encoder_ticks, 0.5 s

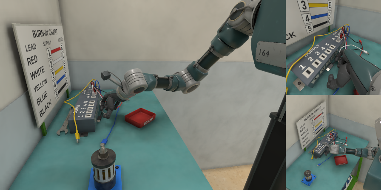R joints 17 31 -29 104 -7 -89 114, 569 -246 850, 46 14 -87, 24 -97 -3, 32, tips 15 14 108, 16 79 109, 7 44 74, -10 41 66, -22 39 60. Torso joints 740. Base. Camera 516 368 1194, -17 -91 -39, -98 17 4
2247,2398,1721,3227,1973,1038,3347,32,15,14,108,16,79,109,7,44,74,-10,41,66,-22,39,60,740,0,0,2048

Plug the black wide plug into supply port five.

2244,2393,1721,3189,1964,1076,3353,32,15,14,108,15,79,109,7,44,74,-10,41,65,-21,39,60,740,0,0,2048
